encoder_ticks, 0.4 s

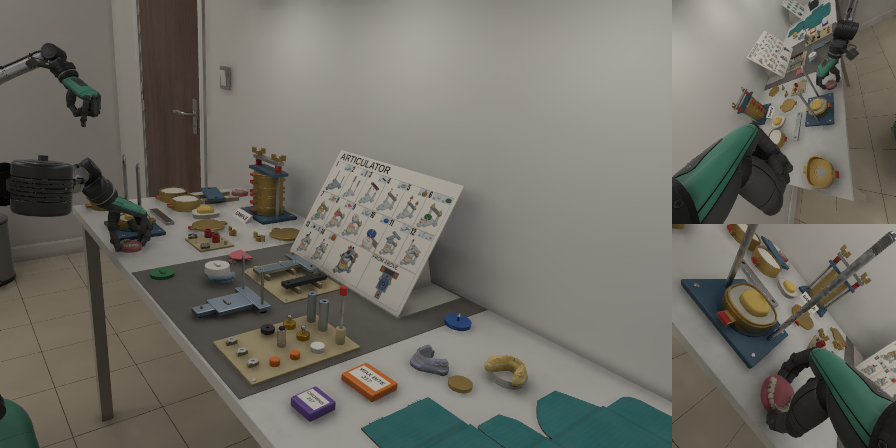R joints 106 59 -102 130 48 -68 66, 487 -133 15, 3 -9 -100, 97 25 1, 48, tips 15 12 124, 24 76 125, 7 75 125, -10 40 59, -21 40 54. L joints 132 75 -89 99 120 -83 -26, 492 298 262, 0 -1 -100, -57 82 0, 0, tips 21 -44 80, 17 -47 124, 6 -44 74, -10 -40 67, -22 -38 60. Torso joints 154. Base. Camera 118 -1457 513, 58 75 -31, 80 -60 6
3258,2714,885,3532,2589,1275,2798,48,15,12,124,24,76,125,7,75,125,-10,40,59,-21,40,54,3546,2906,1032,3171,3408,1105,1748,0,21,-44,80,17,-47,124,6,-44,74,-10,-40,67,-22,-38,60,154,0,0,2048

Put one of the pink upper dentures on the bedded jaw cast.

3288,2702,922,3548,2644,1227,2799,33,16,23,123,24,68,124,6,69,124,-10,41,57,-22,42,51,3546,2906,1032,3171,3408,1105,1747,0,21,-44,80,17,-48,125,6,-44,74,-10,-40,66,-22,-38,60,154,0,0,2048
